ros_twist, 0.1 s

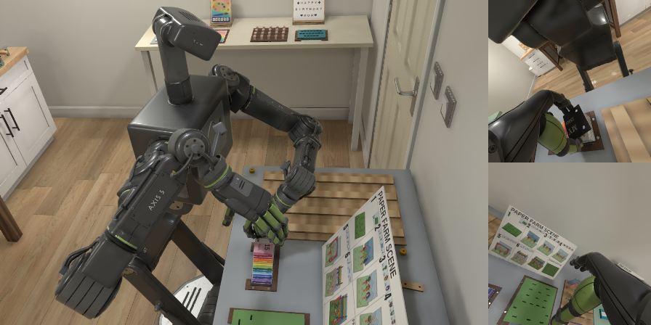R 302 -309 419, 0 0 -100, 100 0 0, 96, tips 15 -12 123, 21 106 124, 4 106 125, -13 107 122, -28 104 102. L 233 -34 91, -1 0 -100, 90 44 -1, 55, tips 15 -11 124, 24 -81 126, 6 -80 126, -10 -41 60, -22 -41 55. Base. Camera 506 -874 1069, -27 73 -63, 95 30 -7

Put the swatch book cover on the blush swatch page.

right_twist: {linear: {x: 0.000, y: 0.000, z: 0.000}, angular: {x: 0.00, y: 0.00, z: 0.00}}
right_gripper: {position: 0.096}
right_thumb: {thumb_x: 0.000, thumb_y: 0.000, thumb_z: 0.000}
right_index: {index_x: 0.000, index_y: 0.000, index_z: 0.000}
right_middle: {middle_x: 0.000, middle_y: 0.000, middle_z: 0.000}
right_ring: {ring_x: 0.000, ring_y: 0.000, ring_z: 0.000}
right_little: {little_x: 0.000, little_y: 0.000, little_z: 0.000}
left_twist: {linear: {x: 0.013, y: -0.097, z: -0.036}, angular: {x: 0.02, y: -0.03, z: -0.71}}
left_gripper: {position: 0.040}
left_thumb: {thumb_x: 0.000, thumb_y: 0.000, thumb_z: 0.000}
left_index: {index_x: 0.000, index_y: 0.000, index_z: 0.000}
left_middle: {middle_x: 0.000, middle_y: 0.000, middle_z: 0.000}
left_ring: {ring_x: 0.000, ring_y: 0.000, ring_z: 0.000}
left_little: {little_x: 0.000, little_y: 0.000, little_z: 0.000}
cmd_vel: {linear: {x: 0.000, y: 0.000}, angular: {z: 0.00}}
